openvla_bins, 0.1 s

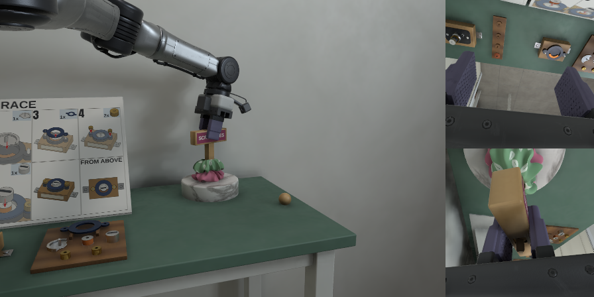R -36 -37 937, -19 98 1, 67 13 -73, 22. L -641 -145 621, 1 98 18, 95 -7 30, 94. Camera 298, -1 -98 -18

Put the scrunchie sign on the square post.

128 128 128 128 128 128 107 128 128 128 128 128 128 255
